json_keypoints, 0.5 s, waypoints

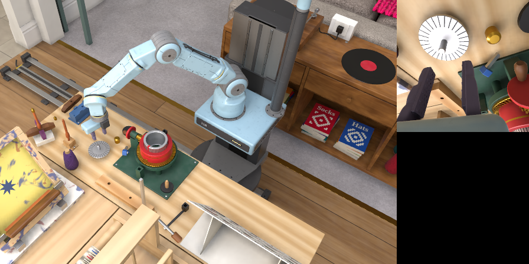R 567 -297 100, 2 4 -100, -98 20 -2, 38. Base. Camera 1236 607 1423, -53 -35 -77, -59 81 4
{"arm": {"points": [564.4, -302.0, 220.2, 595.9, -302.9, 100.8, 538.8, -291.2, 99.8]}, "base": [0.0, 0.0, 0.000]}

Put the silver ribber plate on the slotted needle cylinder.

{"arm": {"points": [583.7, -307.1, 197.8, 611.9, -313.4, 77.8, 555.2, -299.8, 77.9]}, "base": [0.0, -0.1, 0.000]}
